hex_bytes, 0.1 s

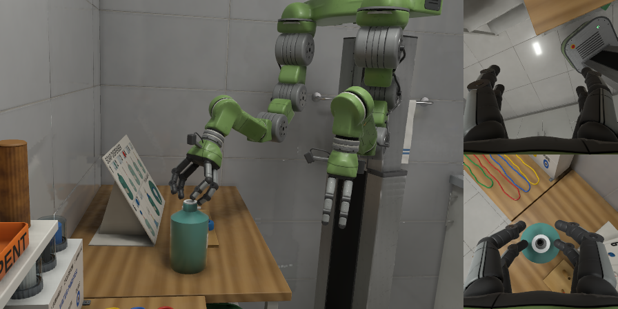R -97 324 1060, -34 83 -45, -83 -3 56, 46, tips 19 -31 147, 18 31 147, -18 31 147, -18 -31 147. L 261 322 966, -7 100 -4, 26 6 97, 126, tips 18 74 147, 18 -74 147, -18 -74 147, -18 74 147. Base. Camera 1308, 1 20 98, 100 -5 0

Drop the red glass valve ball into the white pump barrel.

80D8017E8800800800A378008107FF800800800800800800800800800800800800800800800000800800800800800800800800800800800800800800800
